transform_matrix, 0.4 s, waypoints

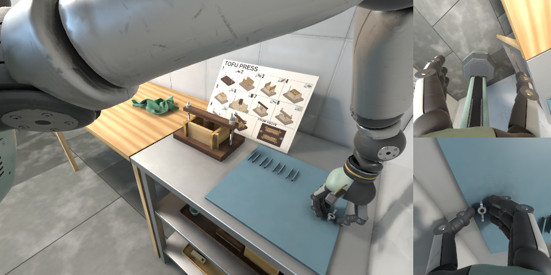R 51 -761 30, 3 0 -100, 91 42 3, 27, tips 0 -23 145, 23 22 146, 0 21 147, -23 22 146. L 485 -12 189, 0 0 -100, 0 -100 0, 126, tips 0 76 145, 23 -74 147, 0 -74 147, -23 -74 147. Base. Camera -195 -368 483, 81 -19 -55, -22 -97 0
right matrix: -0.418 0.908 0.032 0.051 0.909 0.418 0.001 -0.761 -0.012 0.030 -0.999 0.030; gripper: 0.027; thumb: 0.000 -0.023 0.145; index: 0.023 0.022 0.146; middle: 0.000 0.021 0.147; ring: -0.023 0.022 0.146
left matrix: 1.000 0.000 -0.002 0.485 0.000 -1.000 0.002 -0.012 -0.002 -0.002 -1.000 0.189; gripper: 0.126; thumb: 0.000 0.076 0.145; index: 0.023 -0.074 0.147; middle: 0.000 -0.074 0.147; ring: -0.023 -0.074 0.147
base: 0.000 0.000 0.000

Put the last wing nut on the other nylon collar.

right matrix: -0.418 0.908 0.033 0.051 0.908 0.418 0.000 -0.761 -0.014 0.030 -0.999 0.028; gripper: 0.012; thumb: 0.000 -0.015 0.145; index: 0.023 0.013 0.147; middle: 0.000 0.013 0.147; ring: -0.023 0.014 0.147
left matrix: 1.000 0.000 -0.001 0.486 0.000 -1.000 0.001 -0.012 -0.001 -0.001 -1.000 0.189
